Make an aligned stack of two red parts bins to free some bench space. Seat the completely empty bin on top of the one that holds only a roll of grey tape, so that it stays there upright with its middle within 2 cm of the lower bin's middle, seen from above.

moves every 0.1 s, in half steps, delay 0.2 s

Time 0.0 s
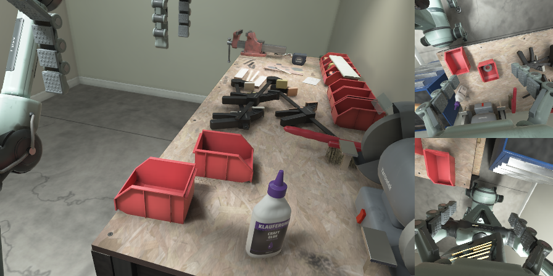C530 R457535308500600500476500403116e408503245 L486535399500600500524500597116e413513416

hold
L500506496
L499512488e501508510
L498526476e506516522
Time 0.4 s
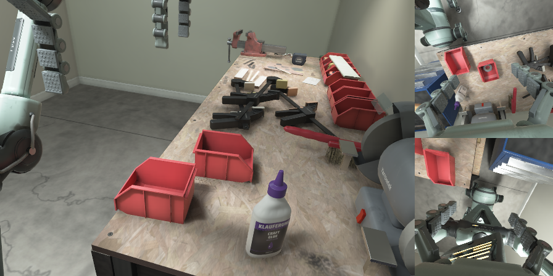C530 R457535308500600500476500403116e408503245 L486535398500600500524500597116e413513416

L495540464500498500500e512526533
L495554452e510526529
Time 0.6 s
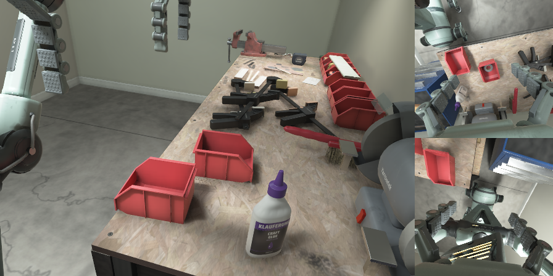C530 R457535308500600500476500403116e408503245 L486538396500600500524500597116e413515418

L494566442498498500500e514524527
L493572434498496500500e518522523
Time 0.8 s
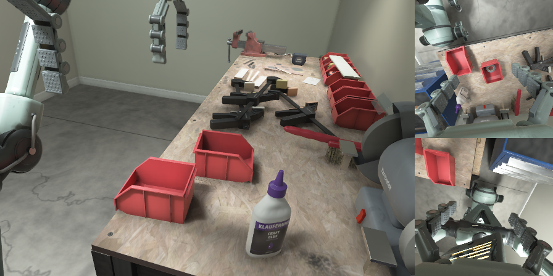C530 R457535308500600500476500403116e408504245 L485544391500600501523499597116e414518422

L493574432498496500500e515512511
L493576432498496500500e523512510
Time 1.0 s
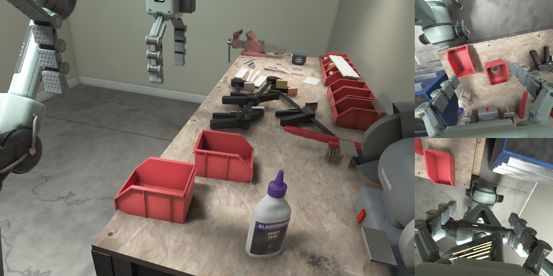C530 R457535308500600500476500403116e408503245 L484552383500600501522499598116e416520424

L493576432498496500500e531514510
L494578436498496500500e530510504
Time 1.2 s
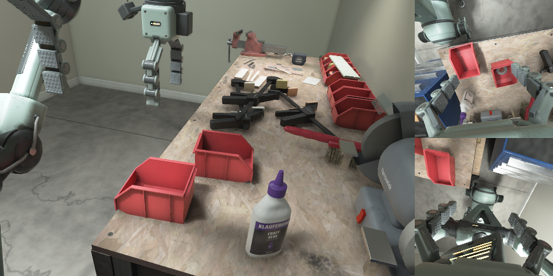C530 R457535308500600500476500403116e408504245 L484558378500600501521499598116e417521425

L494578438e538514503
L494572446498498500500e538512501
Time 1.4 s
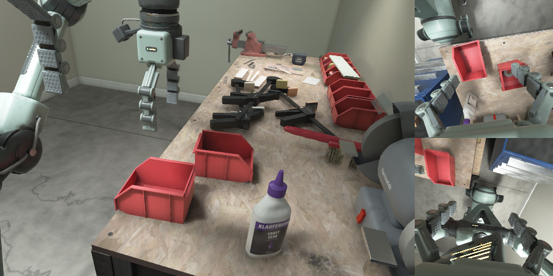C530 R457535308500600500476500403116e408503245 L483567370500600501519499598116e420522426

L497564458e538518503
L498550472498498500500e534520506
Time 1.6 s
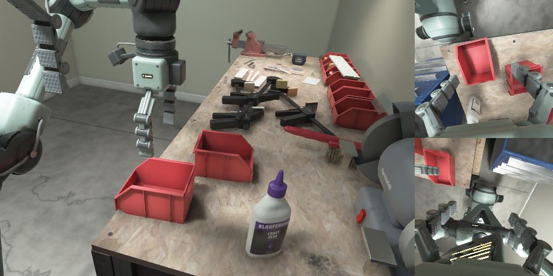C530 R457535308500600500476500403116e408503245 L482577362500600501518499598116e426523425

L499534484
L500518494
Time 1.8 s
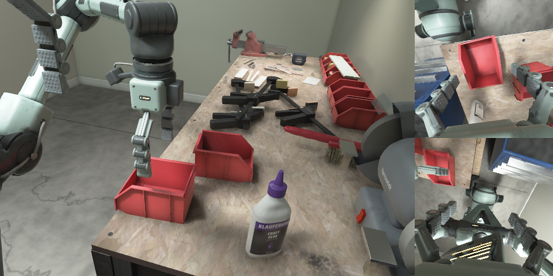C530 R457535308500600500476500403116e408503245 L482582360500600501518499598116e428524425

hold
hold
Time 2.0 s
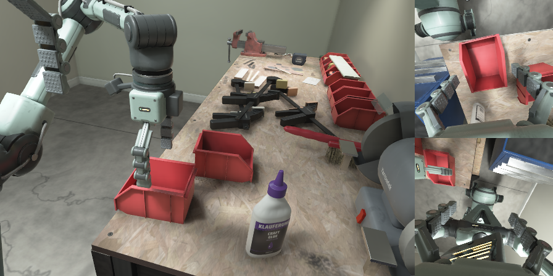C530 R457535308500600500476500403116e408504245 L482585358500600501517499599116e430525426

L502500500
L502506500
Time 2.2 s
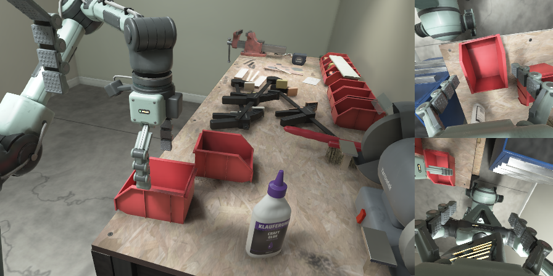C530 R457535308500600500476500403116e408504245 L482585358500600500517500599116e430526426

L500512500
L500522500
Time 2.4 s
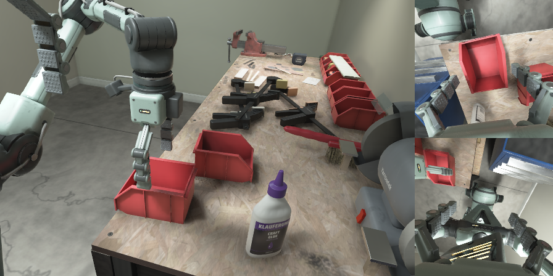C530 R457535308500600500476500403116e408504245 L482585358500600500517500599116e431526426

L500528500
L500528500
